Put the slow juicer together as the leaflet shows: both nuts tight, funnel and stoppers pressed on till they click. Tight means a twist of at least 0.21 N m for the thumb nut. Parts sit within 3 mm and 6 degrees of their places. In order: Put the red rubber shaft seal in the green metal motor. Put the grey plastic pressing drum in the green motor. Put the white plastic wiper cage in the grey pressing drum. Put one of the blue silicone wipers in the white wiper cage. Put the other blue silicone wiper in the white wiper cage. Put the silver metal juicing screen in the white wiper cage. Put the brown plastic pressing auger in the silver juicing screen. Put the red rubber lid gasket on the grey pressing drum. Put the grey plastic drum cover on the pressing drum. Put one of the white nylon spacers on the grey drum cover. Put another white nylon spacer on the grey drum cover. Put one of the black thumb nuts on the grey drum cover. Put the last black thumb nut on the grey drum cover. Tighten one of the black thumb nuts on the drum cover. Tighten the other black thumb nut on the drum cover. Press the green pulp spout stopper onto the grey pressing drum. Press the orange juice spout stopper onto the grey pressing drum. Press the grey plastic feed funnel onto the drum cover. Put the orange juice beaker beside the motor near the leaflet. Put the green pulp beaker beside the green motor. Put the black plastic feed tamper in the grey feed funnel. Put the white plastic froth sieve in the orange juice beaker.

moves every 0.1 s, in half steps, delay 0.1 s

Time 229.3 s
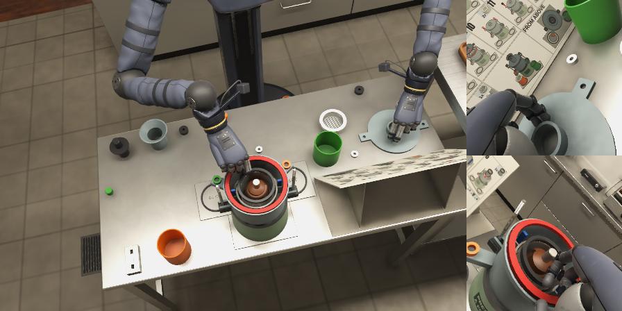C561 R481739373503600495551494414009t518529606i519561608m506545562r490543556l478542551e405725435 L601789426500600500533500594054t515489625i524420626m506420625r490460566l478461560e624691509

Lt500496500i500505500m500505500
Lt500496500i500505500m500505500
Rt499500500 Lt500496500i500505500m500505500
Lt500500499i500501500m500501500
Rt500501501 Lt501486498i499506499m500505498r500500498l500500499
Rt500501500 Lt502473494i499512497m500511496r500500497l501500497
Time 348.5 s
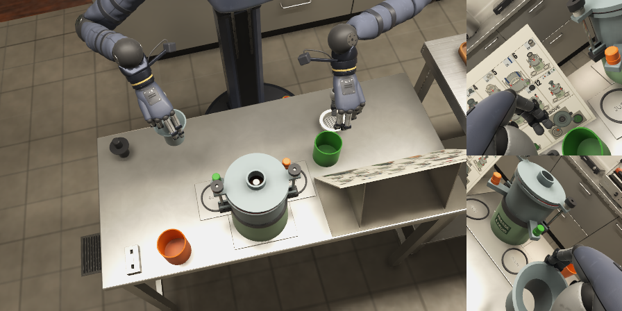C561 R436734405499600500551500414077t514500624i524595625m506589625r490542557l478541551e373717483 L551746411497600498483502599027t515474624i523432626m506432625r490460566l479461560e611703484

R570446446 L581522565502514497500e550460602
R566452448e513448376 L576522562502510497500e539460596
R562456449e529466394 L570518557501506498500e528460588
R565458449e559500401 L557516547501506498500e518460575
R573456445 L547514537
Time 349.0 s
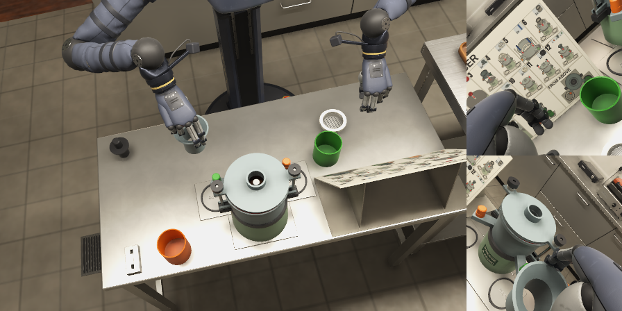C561 R453721390499600500551500414077t514500624i524595625m506589625r490543556l478542551e375706448 L572751428499600499494501600027t515474624i523432626m506432625r490460566l479461560e624692511

R577454441 L530508523
R578456439
R578458439500498500500
R578462439 L500500500
R577466441 L500500500
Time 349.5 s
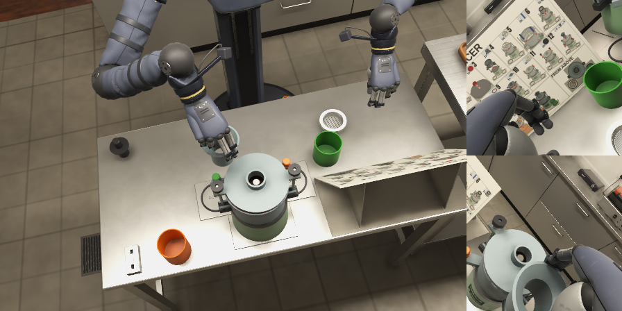C561 R474709374499600501552501415077t514500624i524595625m506589625r490543556l478542551e399708423 L577753432500600500495500600027t515474624i523432626m506432625r490460566l479461560e625688519

R578472442
R568486449
R551502461
R528518476
R510528490t505549493i497475500r500501500
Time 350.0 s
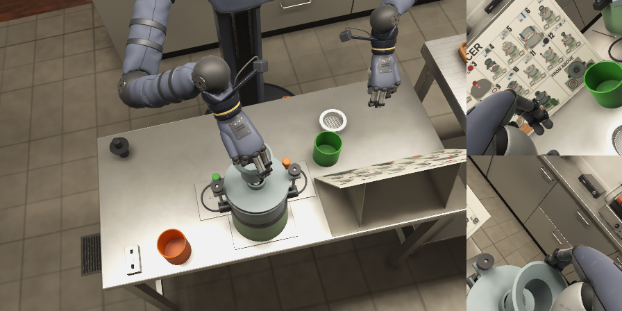C561 R492705360499600501552501415077t514500624i524595625m506589625r490543556l478542551e420702411 L577753432500600500495500600027t515474624i523432626m506432625r490460566l479461560e625688519

R500526497
hold
hold
hold
R499502502501500498500
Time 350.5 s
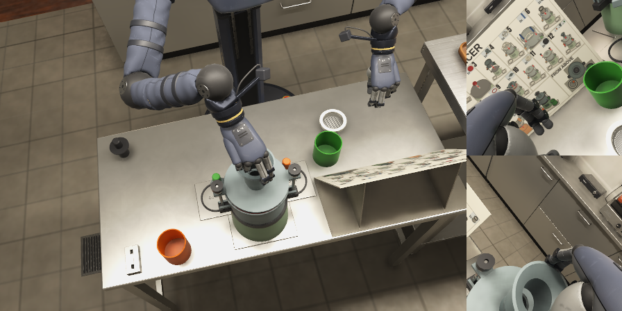C561 R492709359500600500552500415077t516500624i524595625m506589625r490543556l478542551e420705412 L577753432500600500495500600027t515474624i523432626m506432625r490460566l479461560e625688519

R496504505502500497500
R496506505504500498500
R498508503
R500510500
R500510500t502549493
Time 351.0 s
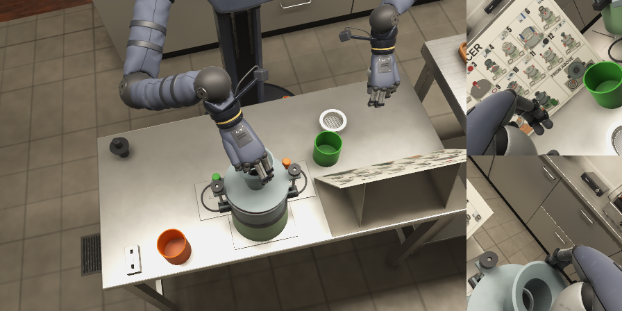C561 R492711360501600502552502415077t516500624i524595625m506589625r490543556l478542551e420706413 L577753432500600500495500600027t515474624i523432626m506432625r490460566l479461560e625688519

R500508500
R499508502
R499508502
R500510500
R500508500
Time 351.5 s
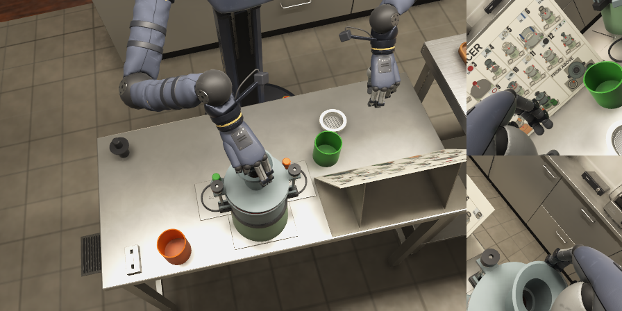C561 R492714360501600502552502415077t516500624i524595625m506589625r490543556l478542551e419707414 L577753432500600500495500600027t515474624i523432626m506432625r490460566l479461560e625688519

R500508500
R500508500
R500510500
R500510500
R500510500
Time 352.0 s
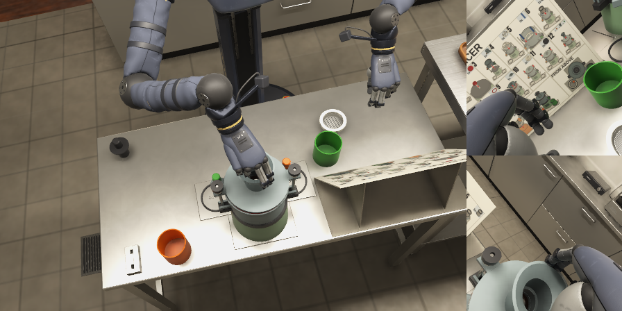C561 R492716360501600502552502415077t516500624i524595625m506589625r490543556l478542551e419708415 L577753432500600500495500600027t515474624i523432626m506432625r490460566l479461560e625688519

R500506500t501548493
hold
hold
R500512500
R500518500
R498526499
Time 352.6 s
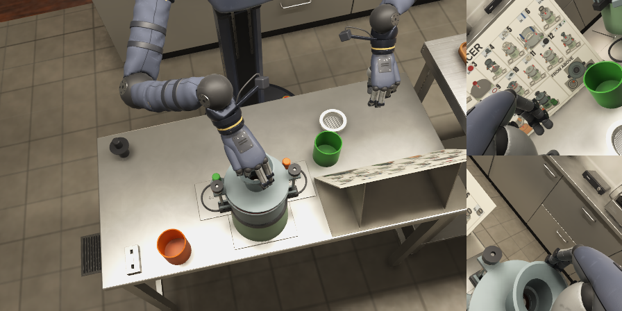C561 R492717360501600502552501415076t514500624i524595625m506588625r490543556l478542551e419709415 L577753432500600500495500600027t515474624i523432626m506432625r490460566l479461560e625688519

R498534499
R498540499t504549493i499476501
R500544497
R498546499
R498546499
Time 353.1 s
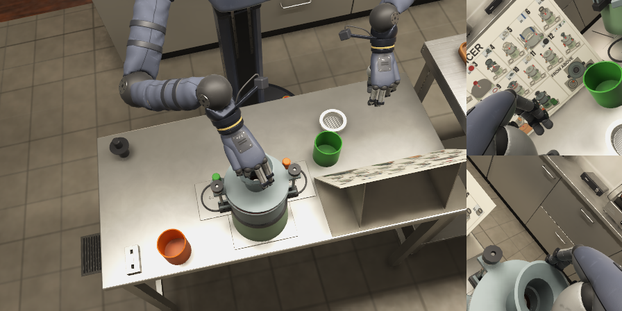C561 R492718360502600501552499414074t514502624i524595625m506587625r490543556l478542551e418710416 L577753433500600499495501600027t515474624i523432626m506432625r490460566l479461560e625688519

R498542499
hold
hold
R498530499
R498520499
R500510497
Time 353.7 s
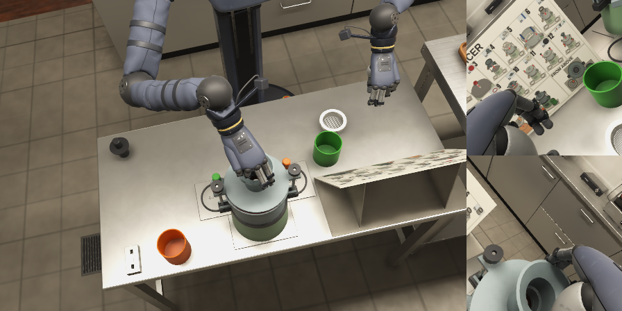C561 R492719360502600500552499414071t515504624i525595625m506586624r490543556l478542551e418710416 L577753433500600499495501600027t515474624i523432626m506432625r490460566l479461560e625688519

R498502499
R498496499
R500494497
hold
R498494499
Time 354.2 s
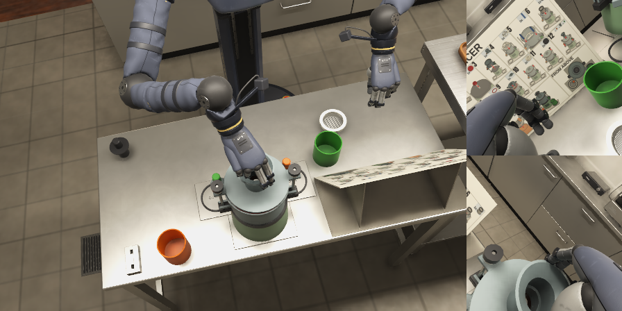C561 R492719360502600501552500415072t515503624i525595625m506586624r490543556l478542551e418710416 L577753432500600500495500600027t515474624i523432626m506432625r490460566l479461560e625688519

hold
hold
R500500500500500500500
hold
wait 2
Rt501529499i498486502m500488499
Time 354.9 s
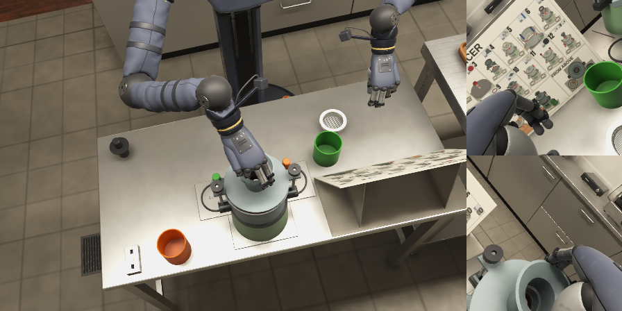C561 R492719360502600501552499415073t515503624i525596625m506586624r490543556l478542551e418710416 L577753432500600500495500600027t515474624i523432626m506432625r490460566l479461560e625688519

Rt500505500i500497500m500498500
Rt500499500i500501500m500501500
Rt500498500i500501500m500502500
Rt500498500i500503501m500503500
Rt500496500i499505500m500508500r500499501l500499501
Rt500488499i498505500m500520500r500500503
Rt500486497i498505499m500516500r500499505l500499504
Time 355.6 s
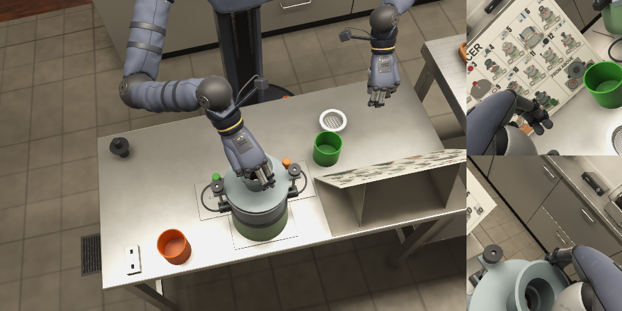C561 R492719360502600501552500415084t515498624i526602625m506591625r490543556l478541551e418710416 L577753432500600500495500600027t515474624i523432626m506432625r490460566l479461560e625688519

Rt500492498i498504498r500497505l501499504
Rt500499500m500501500r500498506l501499506
R499494502t500503501r500500503
R497480500502500501500t500502501r500501503l501499504
R498466499r500500502l500500502
